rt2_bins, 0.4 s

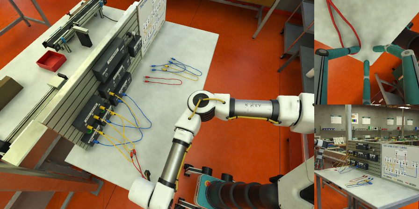R 435 142 17, -25 -2 -97, -97 -7 25, 35, tips 0 -24 199, 20 12 199, -21 12 199. Base. Camera 471 135 899, 14 -47 -87, -95 -32 2

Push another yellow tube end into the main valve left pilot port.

0 102 73 128 128 128 143 203 128 127 129 128 128 128 128 128 128 128 128 128
